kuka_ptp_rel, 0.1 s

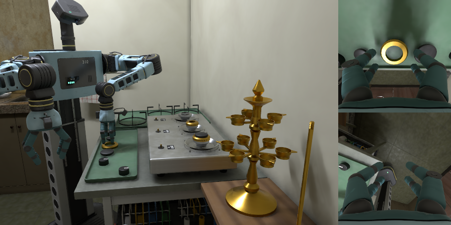R joints 79 49 -68 66 -103 99 -59, 570 -378 1017, 0 -1 -100, -27 -96 1, 45, tips 18 -31 131, 19 31 131, -19 31 131, -19 -31 131. L joints 91 15 -108 112 -96 73 54, 336 -9 912, 0 0 -100, 73 -68 0, 76, tips 19 46 131, 19 -46 131, -19 -46 131, -19 46 131. Torso joints 738. Base. Camera 1251 -649 1302, -63 74 -25, 76 65 -2

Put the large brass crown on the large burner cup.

R: GRIP(45.9)
L: PTP_REL {A1 -0.78, A2 -0.20, A3 -0.81, A4 -0.36, A5 -1.02, A6 -0.70, A7 0.18}
L: GRIP(76.6)
